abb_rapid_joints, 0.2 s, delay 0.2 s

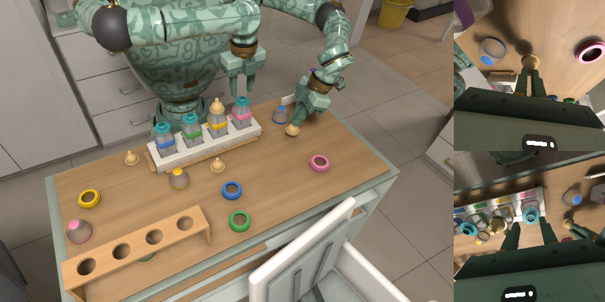R joints 119 4 -96 90 -104 103 -127, 445 50 179, 0 0 -100, 0 100 0, 40. L joints 87 42 -74 88 130 -104 -29, 545 183 87, -9 -34 -94, 96 -27 1, 9. Torso joints 252. Base. Camera 1050 -308 725, -58 30 -76, 46 89 0
T_ROB_R: MoveAbsJ [119.3,4.0,-96.3,90.5,-104.2,102.7,-127.3], vmax, fine, tool0;
T_ROB_R: g_MoveTo 39.8;
T_ROB_L: MoveAbsJ [87.4,42.3,-73.9,88.2,129.6,-103.8,-29.0], vmax, fine, tool0;
T_ROB_L: g_MoveTo 9.5;
Set_torso [252.3];
Set_base [0.0,0.0,0.0];

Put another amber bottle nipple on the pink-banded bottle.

T_ROB_R: MoveAbsJ [123.1,18.9,-95.2,103.7,-102.9,105.5,-129.9], vmax, fine, tool0;
T_ROB_R: g_MoveTo 47.4;
T_ROB_L: MoveAbsJ [98.7,41.1,-75.1,94.0,140.8,-110.4,-17.4], vmax, fine, tool0;
T_ROB_L: g_MoveTo 6.9;
Set_torso [253.1];
Set_base [0.1,0.1,0.0];
